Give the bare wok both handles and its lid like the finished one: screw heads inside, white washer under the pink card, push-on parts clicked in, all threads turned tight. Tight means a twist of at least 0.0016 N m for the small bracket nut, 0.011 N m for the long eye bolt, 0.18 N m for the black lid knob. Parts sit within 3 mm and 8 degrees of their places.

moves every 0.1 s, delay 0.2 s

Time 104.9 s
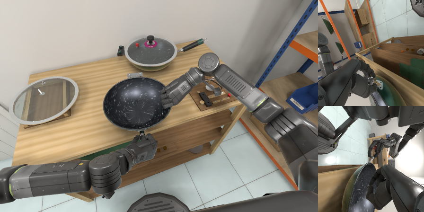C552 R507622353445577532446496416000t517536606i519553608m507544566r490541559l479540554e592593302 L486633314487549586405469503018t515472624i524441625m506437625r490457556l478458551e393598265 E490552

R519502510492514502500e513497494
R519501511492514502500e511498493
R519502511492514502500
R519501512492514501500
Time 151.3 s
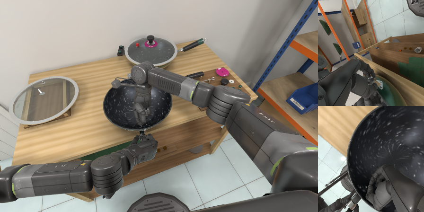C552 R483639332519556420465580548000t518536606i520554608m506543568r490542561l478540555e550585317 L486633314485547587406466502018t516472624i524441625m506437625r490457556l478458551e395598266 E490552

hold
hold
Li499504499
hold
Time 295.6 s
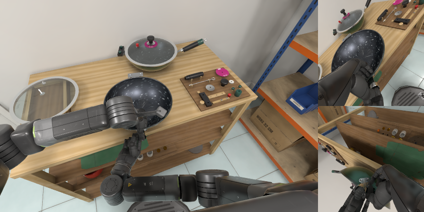C552 R480638325515460590512591539000t518536606i519554609m507544568r490541561l479541554e541624272 L486633323511597478500478402043t516483624i521423625m504428625r488429622l473429609e405587285 E490552

hold
hold
hold
hold
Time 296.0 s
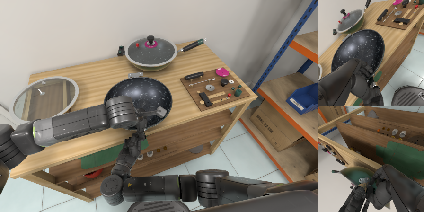C552 R480638325515460590512591539000t518535607i519554608m507544568r490541561l479541554e541624272 L486633323511597478500478402043t516484624i521423625m504428625r488429622l473429609e405587285 E490552

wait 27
Rt500503498
hold
hold
hold
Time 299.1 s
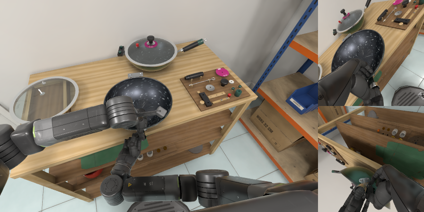C552 R480638325515460590512591539000t518535607i519554608m507544568r490541561l479541554e541624272 L486633323511597478500478402043t516484624i521423625m504428625r488429622l473429609e405587285 E490552

hold
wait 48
R501499501
hold
hold
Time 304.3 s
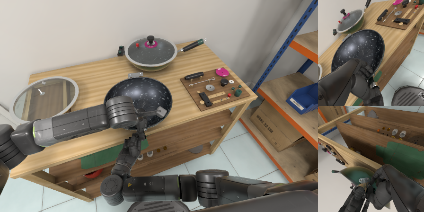C552 R480638325515460590512591539000t517536607i519554609m507544568r490541561l479541554e541624272 L486633323511597478500478402043t516484624i521423625m504428625r488429622l473429609e405587285 E490552

hold
hold
hold
hold
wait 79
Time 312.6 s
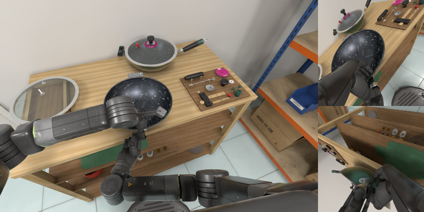C552 R480638326515460590512591539000t517536606i519554609m507544568r490541561l479541554e541624272 L486633323511597478500478402043t516483624i521423625m504428625r488429622l473429609e405587285 E490552

hold
R501499499
hold
hold
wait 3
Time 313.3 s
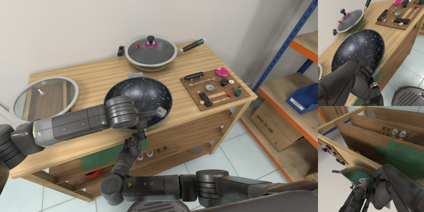C552 R480638325515460590512591539000t517536606i519554609m507544568r490541561l479541554e541624272 L486633323511597478500478402043t516484624i521423625m504428625r488429622l473429609e405587285 E490552

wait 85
R501499499
hold
hold
hold
R500499499
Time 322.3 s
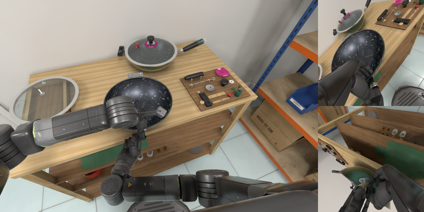C552 R480638325515460590512591539000t517536606i519554609m507544568r490541561l479541554e541624272 L486633323511597478500478402043t516484624i521423625m504428625r488429622l473429609e405587285 E490552

hold
hold
hold
hold
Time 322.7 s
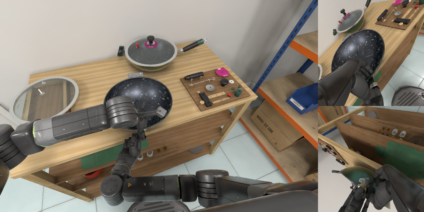C552 R480638325515460590512591539000t517536606i519554609m507544568r490541561l479541554e541624272 L486633323511597478500478402043t516484624i521423625m504428625r488429622l473429609e405587285 E490552

hold
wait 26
Rt501502500i501497498
Rt500501500i500499499
Rt500499500i500501500
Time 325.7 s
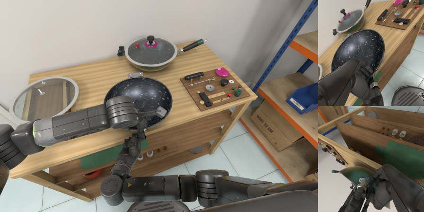C552 R480638325515460590512591539000t517536606i519554609m507544568r490541561l479541554e541624272 L486633323511597478500478402043t516484624i521423625m504428625r488429622l473429609e405587285 E490552

Rt500498500
Rt500497500i500502500
Rt500497500i500503500
Rt500499500
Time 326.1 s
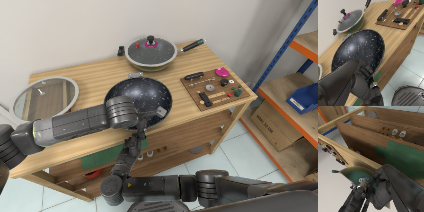C552 R480638325515460590512591539000t517535607i519555609m507544568r490541561l479541554e541624272 L486633323511597478500478402043t516484624i521423625m504428625r488429622l473429609e405587285 E490552

Rt500501500i499503500m500500503r500500502l500499502
Ri499502499m500500505r500499503l500498503
R501499501m499500505r500499504l500499504
R501498502t500501500m499500502r500500502l501499502
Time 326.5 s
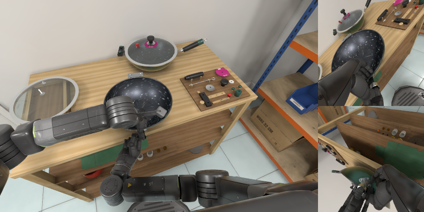C552 R479638325515460590512591539003t517533607i518558609m507543568r490541561l478540555e541624272 L486633323511597478500478402043t516484624i521423625m504428625r488429622l473429609e405587285 E490552

R501497503m500500502r500500502l501500502
R501497503
Rl500500501
hold
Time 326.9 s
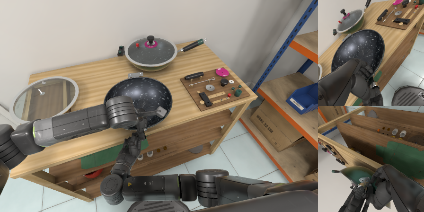C552 R480638326515460590512591539002t517535607i518560608m506543573r491540565l479539559e541624272 L486633323511597478500478402043t516484624i521423625m504428625r488429622l473429609e405587285 E490552

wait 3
Rt500502500i500497500
Rt500504500i501495500
Ri501495500
Rt500498499i500499499
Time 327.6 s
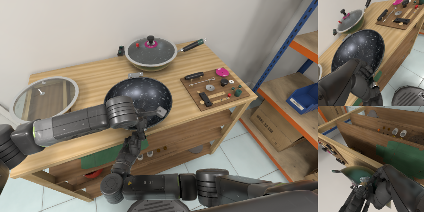C552 R480637326515460590512591539000t517536607i518558608m507543574r491540566l479539559e541624272 L486633323511597478500478402043t516484624i521423625m504428625r488429622l473429609e405587285 E490552

Rt500500498i500498498m500500499r499500499l500500499
Rm500500497r499500497l500500498
Rr500500497l501500497
Rm500500497r500500497
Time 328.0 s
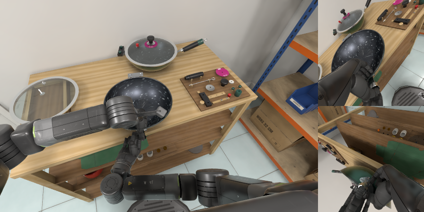C552 R480638326515460590512591539000t517536606i519556607m507543573r490540565l479539559e541624272 L486633323511597478500478402043t516484624i521423625m504428625r488429622l473429609e405587285 E490552

Rm500500497r500501498l500501498
hold
Rr500501499l500501499
hold
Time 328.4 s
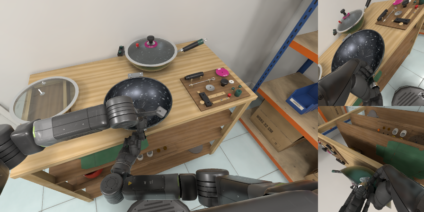C552 R480637326515460590512591539000t517536605i519556607m507543569r490540562l479540556e541624272 L486633323511597478500478402043t516484624i521423625m504428625r488429622l473429609e405587285 E490552

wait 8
Ri500500499m500500501r500500501l500500501
Rt500498500i500504500m500500503r500500502l500500502
Rt499497500i501505500r500500503
Rt496498500i504503500m500500503r500500503l500500502
Rt493500500i507499500m500500502l500500502
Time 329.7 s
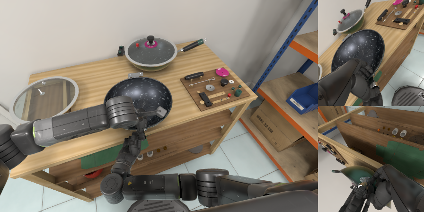C552 R480637326515460590512591539000t517536605i519558607m507543570r490541562l478540556e541624272 L486633323511597478500478402043t516484624i521423625m504428625r488429622l473429609e405587285 E490552

Rt492502500i508497500m500501502r500500502
Ri505496500m500501502l501500502
Rt499503500i501496500r500500502
Rt503505499i497495499
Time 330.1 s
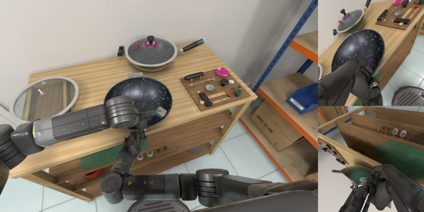C552 R480637326515460590512591539001t509535605i527558607m507544573r490541565l478540559e541624272 L486633323511597478500478402043t516484624i521423625m504428625r488429622l473429609e405587285 E490552

Rt504506499i495494499m500500501
R500498500t504504500
Rt503501500
Ri498498499m500500501l500500501
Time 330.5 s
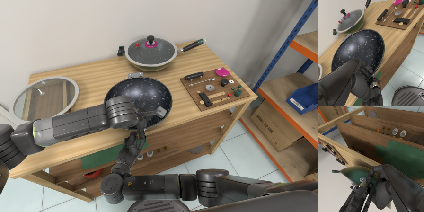C552 R480638326515460590512591539000t511540605i525554607m507544575r490541567l479540560e541624272 L486633323510597478500478402043t516484624i521423625m504428625r488429622l473429609e405587285 E490552

Rt503500499r500500501
Rt503501499i497498499
Rt504501498i497498498
Rt504501498i497498498
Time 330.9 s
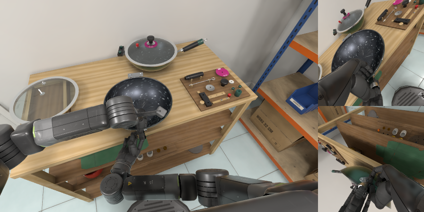C552 R480638326515460590512591539000t513539606i523555608m507544576r490541567l479540561e541624272 L486633323510597478500478402043t516484624i521423625m504428625r488429622l473429609e405587285 E490552

Rt504502499
Ri499498499
Rt501498500i499501500
Rt501497500i499504500
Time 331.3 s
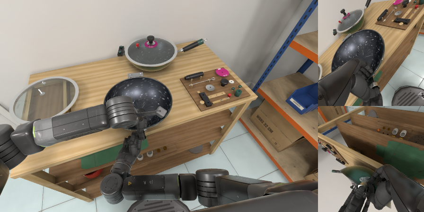C552 R479637326515460590512591539000t517537605i519556607m507544576r490541568l479540561e541624272 L486633323510597478500478402043t516484624i521423625m504428625r488429622l473429609e405587285 E490552

Rt501496500i500505500
Rt498498500i502503500
Rt494500500i506500500
Rt491501500i508498500
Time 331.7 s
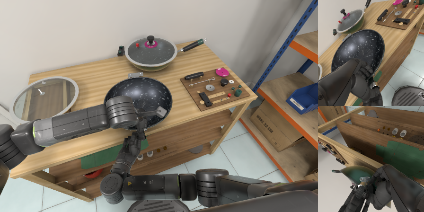C552 R479637326515460590512591539002t518535605i518559607m507544576r490541568l479540561e541624272 L486633323511597478500478402043t516484624i521423625m504428625r488429622l473429609e405587285 E490552

Rt492502500i507497500
Rt496503500i503496500
Rt501504500i499495499
Rt504505500i496493499
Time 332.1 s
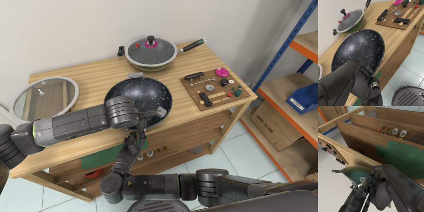C552 R479637326515460590512591539001t509535605i528558608m507544576r490541568l479540561e541624272 L486633323511597478500478402043t516484624i521423625m504428625r488429622l473429609e405587285 E490552

Rt504504499i495494498
hold
Rt503501499i498498499
Ri498498499
